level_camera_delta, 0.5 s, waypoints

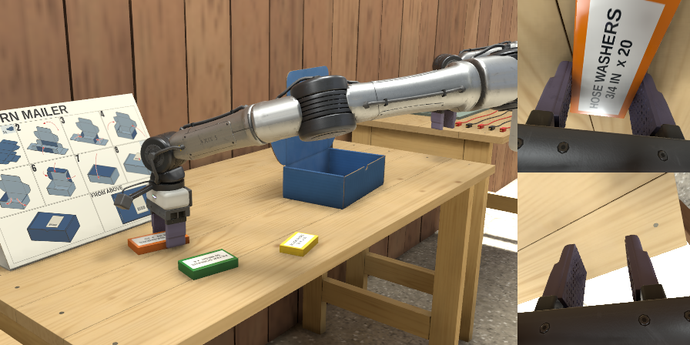R 557 327 1739, 0 100 0, 85 0 53, 40. L -182 435 1105, 0 100 0, -55 0 84, 54. Camera 451, 0 26 96, 100 0 0

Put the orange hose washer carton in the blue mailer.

R500500500 L520447513500505500498
